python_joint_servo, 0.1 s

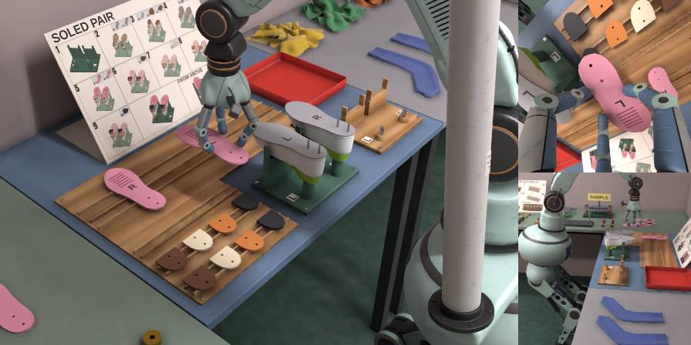R joints -15 18 108 -4 43 -8, 428 121 141, 1 0 -100, 90 43 1, 51, tips 0 -31 146, 33 19 147, -29 14 146. Torso joints 223. Base. Camera -300 861 849, 52 -60 -61, -75 -66 1
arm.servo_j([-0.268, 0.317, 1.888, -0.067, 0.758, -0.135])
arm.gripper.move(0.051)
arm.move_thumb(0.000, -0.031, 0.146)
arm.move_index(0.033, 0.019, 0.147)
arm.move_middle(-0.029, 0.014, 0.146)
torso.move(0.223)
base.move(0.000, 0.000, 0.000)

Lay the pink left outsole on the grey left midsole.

arm.servo_j([-0.186, 0.209, 1.998, -0.051, 0.761, -0.227])
arm.gripper.move(0.037)
arm.move_thumb(0.000, -0.029, 0.145)
arm.move_index(0.025, 0.014, 0.145)
arm.move_middle(-0.024, 0.014, 0.144)
